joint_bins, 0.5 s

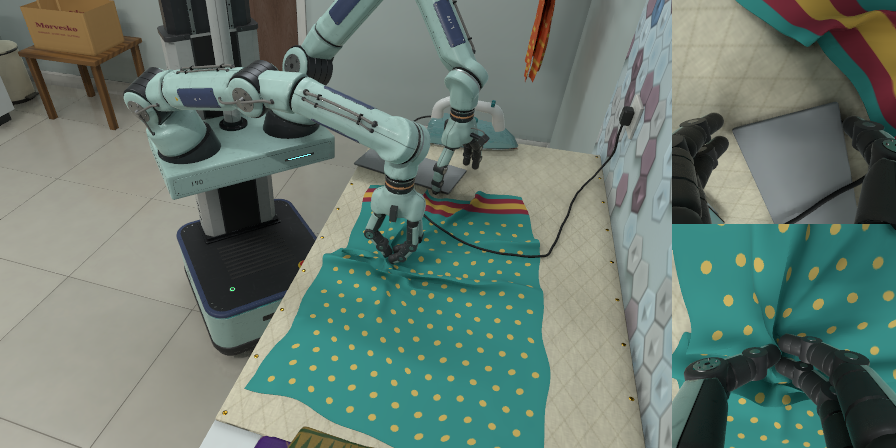R joints -33 78 -10 33 -36 94 -41, 707 143 742, 1 0 -100, 71 70 1, 0, tips 0 -15 174, 15 3 173, -15 0 177. L joints 16 22 -8 109 -43 52 92, 497 470 737, -2 7 -100, 31 -95 -8, 137, tips 0 80 177, 15 -79 178, -15 -80 178. Torso joints 326. Camera 1409 -350 1492, -70 35 -62, 45 89 -1

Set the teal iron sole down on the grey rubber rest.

128 125 129 132 129 125 130 92 128 90 140 128 166 137 128 175 139 127 116 132 122 128 149 100 201 128 128 128 128 142 128 128 142 128 128
